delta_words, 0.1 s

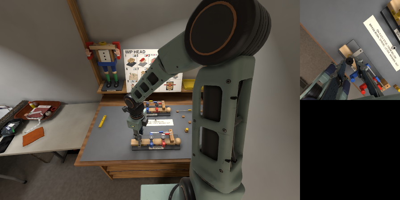R -61 595 344, 0 100 0, 37 0 93, 33. Base. Camera 1587, 0 68 73, 100 0 0

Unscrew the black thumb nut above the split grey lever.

R near 1 cw 29
